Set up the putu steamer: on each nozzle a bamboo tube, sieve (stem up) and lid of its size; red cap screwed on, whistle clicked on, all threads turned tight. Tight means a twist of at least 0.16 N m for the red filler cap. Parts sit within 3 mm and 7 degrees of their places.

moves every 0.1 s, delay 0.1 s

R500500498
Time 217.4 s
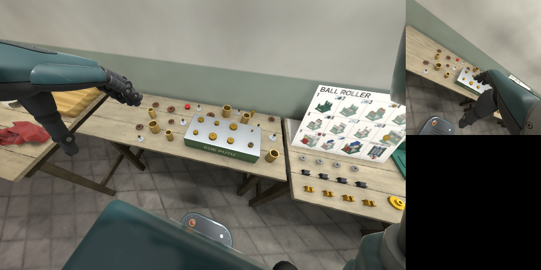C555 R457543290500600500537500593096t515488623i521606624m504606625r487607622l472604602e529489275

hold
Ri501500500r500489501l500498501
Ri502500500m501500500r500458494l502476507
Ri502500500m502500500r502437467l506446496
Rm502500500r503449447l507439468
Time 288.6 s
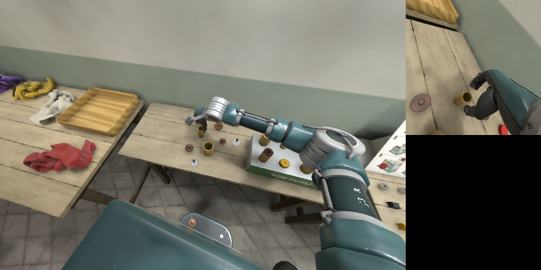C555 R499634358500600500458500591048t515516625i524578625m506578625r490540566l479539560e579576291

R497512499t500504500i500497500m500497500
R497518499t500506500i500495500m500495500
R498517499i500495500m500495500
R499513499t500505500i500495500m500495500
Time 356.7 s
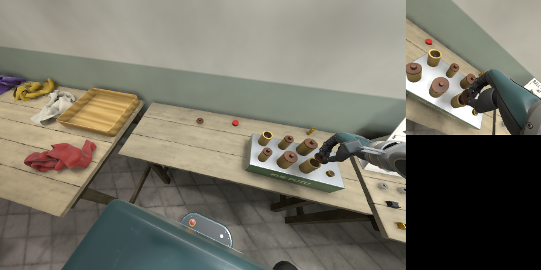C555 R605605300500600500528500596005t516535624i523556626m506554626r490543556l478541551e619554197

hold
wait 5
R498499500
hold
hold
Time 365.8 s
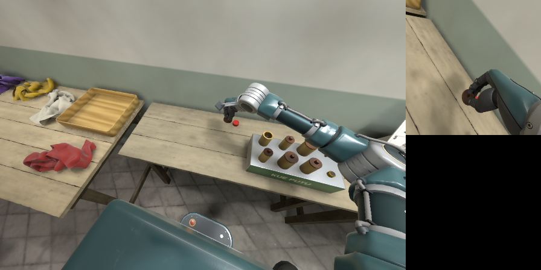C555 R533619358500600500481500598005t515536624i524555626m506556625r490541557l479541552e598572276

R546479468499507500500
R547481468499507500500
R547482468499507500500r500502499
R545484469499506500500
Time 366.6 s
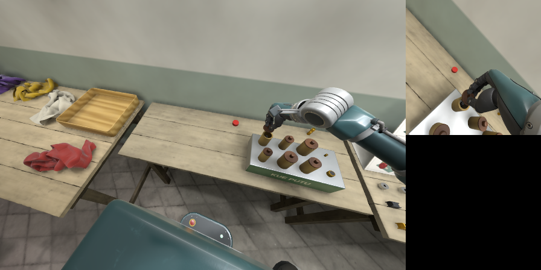C555 R570605333500600500500500600005t515536624i524555626m506556625r490543556l478542551e619564242

R499499500
hold
hold
hold
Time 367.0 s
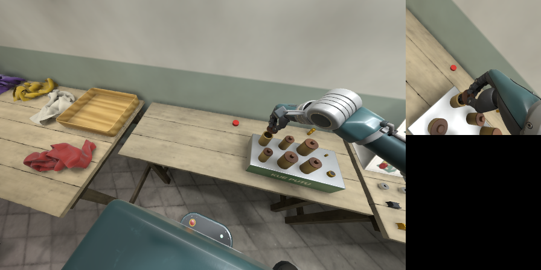C555 R570605332500600500500500600005t515536624i524555626m506556625r490543556l478542551e619563242

R498507500e501500498
R498514501e500503499
R498517501501500500500e499505499
R498515500
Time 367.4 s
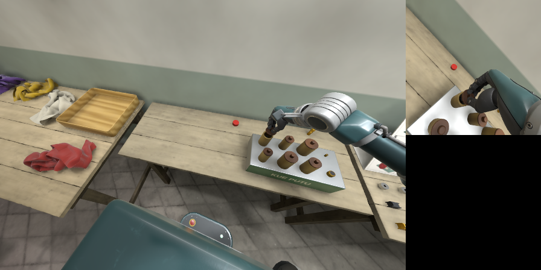C555 R570608333500600500500500600005t515536624i524555626m506556625r490543556l478542551e619564242

R498511499
R499508500t500508497i499496498m500495498
R499506500t500503499i500499499m500498499
R498505500t500499500i500501500m500501500
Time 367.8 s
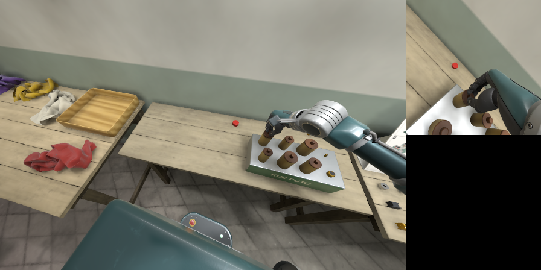C555 R570613333500600501500499600005t515536624i524554625m507556625r490543556l478542551e619566241

Rt500499500i500502500m500502500
Rt500498500i500502500m500502500
R499500499t500498500i500502500m500502500
Rt500495500i500507500m500506500r500499501l500499501
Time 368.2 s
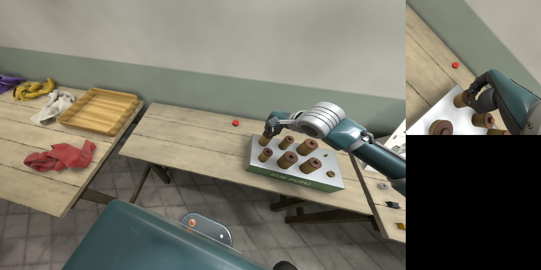C555 R570614333500600501500499600011t515533624i524557625m507559626r490543556l478542551e619567241

Rt500493500i500510500m500507500r500499502
Rt500495500i500508500r500498506l501498505
Ri500504500r500499504l501499504
R498497500r500499507l501498504
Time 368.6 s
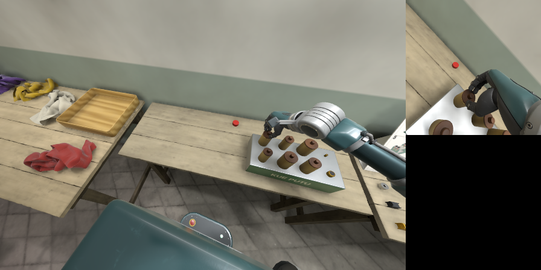C555 R570615333500600501500499600024t514527624i524566625m507566626r490541561l479540555e619567241

R498486501l500500504
R496476505500499500500t500498500i500502500m500503500r500499504l500500504
R488482521500497500500t500493500i500508500m500508500l500500502
R480497537500496500500t500489500i500511500m500511500l500500501
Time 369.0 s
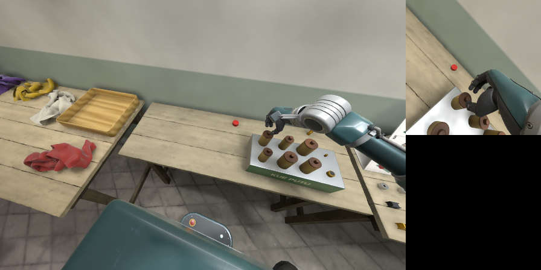C555 R569608337500600501498499600030t514525624i524569625m507569626r490540565l478539559e618565246

R475513546500495500500
R476523545500495500500
R478530541500494500500e477513537
R479533538500494500500l501500500e476512534
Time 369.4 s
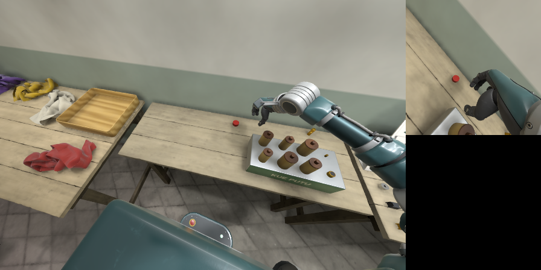C555 R560616355499600500490500600047t514516624i524578625m507577626r490540566l478539559e609570263

R480536537501495500500
R481540535501495500500
R483543532501495500500
R485543528501495499500
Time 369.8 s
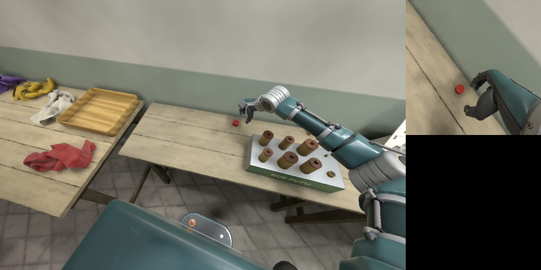C555 R553630368499600499483501599047t514516624i524578625m507578626r490540566l479539559e601574272

R488539521501496499500
R492531513
R496518506501499500500
hold
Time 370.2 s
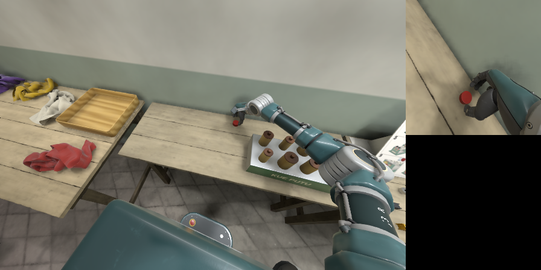C555 R549645376500600500479500598047t514516624i524578625m507578626r490540566l479539559e590583280

hold
hold
hold
R499505499
R499510499t501503500i500497500m500497500
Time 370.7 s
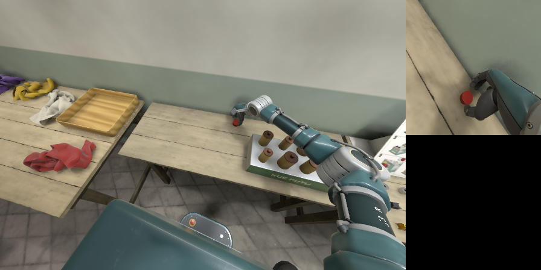C555 R549645377500600500478500598047t514516624i524578625m507578626r490540566l479539559e590583280

R499513499t501505500i500495500m500494500
R499511500i500495500
R499508499t500504500i500495500m500494500
R499504499t500504500i500495500m500494500
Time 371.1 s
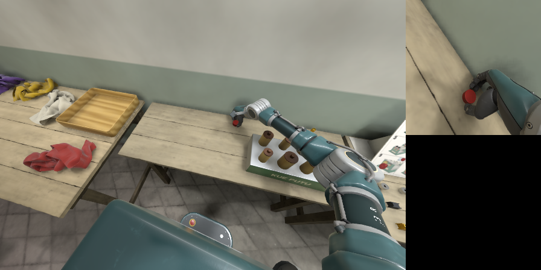C555 R549650377500600500478500598039t515519624i524573625m507573626r490540566l479539559e589585280

Ri500495500m500494500
Rt500504500i500495500m500494500
Rt500499500i500495500m500500499
Rt500504499i500498499m500497498
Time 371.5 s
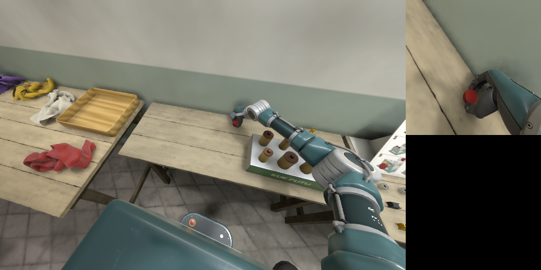C555 R549651377500600500478500598032t515521624i524568626m507567626r490540566l479539559e589585280

R499498499t501513497i499496498m499494497r500501498l500500499
R501486498500499500500t502521495i499493498m499490497r500500497l500500497e505490501
R504472495500498500500t501516497i499494499m500493498l501500497
R511459487500497500500t501516497i499493499m500492498r500500497
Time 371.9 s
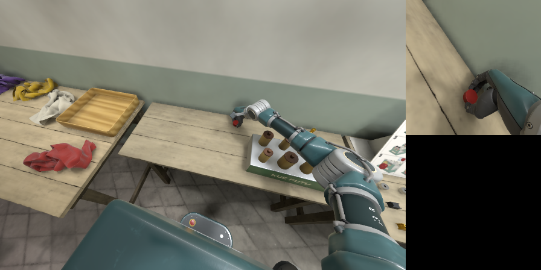C555 R550647376500600500477500597029t516523624i524567625m506566625r490540563l479539557e591582279

R518455478500496500500i499492498r500500497l501501498
R526456472500495499500t501517496i499491498m500491497l500500498
R530460469499494500500t501519495i498490497m500490496r500500497l500500498
R531464466499494500500t501520495i498490497m500489496l500500498
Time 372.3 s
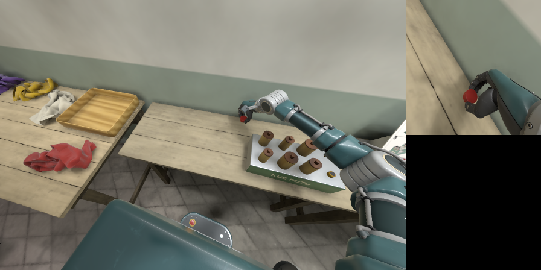C555 R558630367500600500472500596029t516523624i524567625m506566626r490540561l479540555e604574269

R533466465500494500500m499489496r500501497l500501498e529481464
R534469463500494500500l500501498e526482463
R535471463499493500500e523484461
R536475461499493500500m500490496r499501499l500501499e520487459
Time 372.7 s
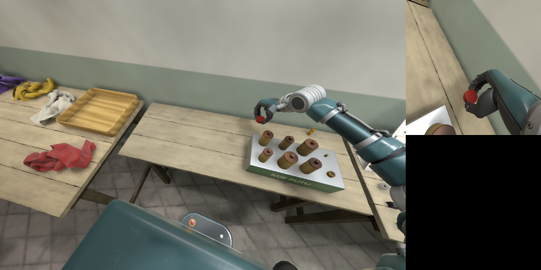C555 R572617353500600500464500593028t516523624i524567625m506566625r490541557l479540552e615567253

R537477461500494500500
R538480460500494500500
R538483460499493500500r500501499l500501499
R539487459499493500500
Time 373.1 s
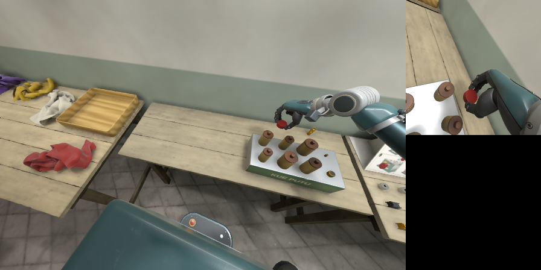C555 R588607337500600501455500589028t516523624i524567625m506566625r490541557l478541551e621563235

R539490459499494500500
R540494458500494500500
R540499458500494500500
R540504458500494500500
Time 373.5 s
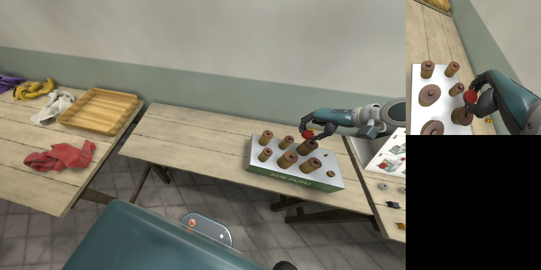C555 R604604320500600500447500585028t516523624i524567625m506566625r490542556l478542551e622560218

R539509459499494500500t500521494r500501500
R538516460499495499500
R535520463500495499500
R528521470500496500500
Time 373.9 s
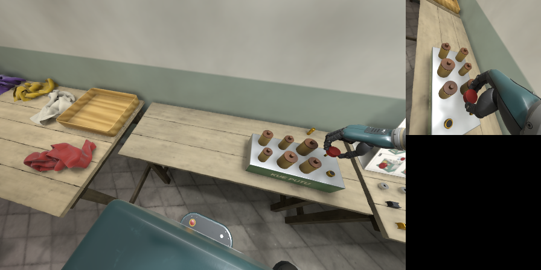C555 R620609303500600500441500581028t515523624i524567625m506566625r490543556l478542551e621558205

R520519478500497500500
R510512489
hold
R499499499
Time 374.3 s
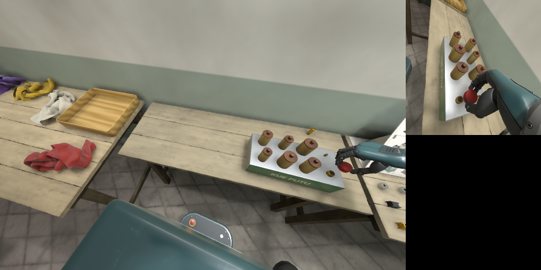C555 R628616295500600500438500578028t515523624i524567625m506566625r490543556l478542551e620558202

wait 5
R498499500
hold
R498499500
R498499500
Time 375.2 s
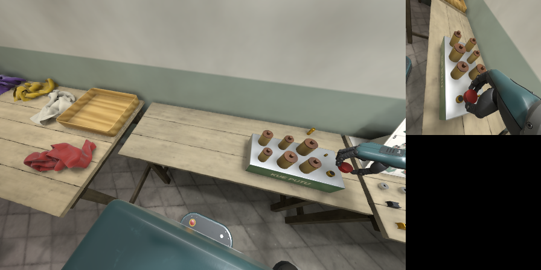C555 R628615295500600500438500578028t515523624i524567625m506566625r490543556l478542551e620558202

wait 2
R497511499
R496523499
R495529499
R497526499e501502504
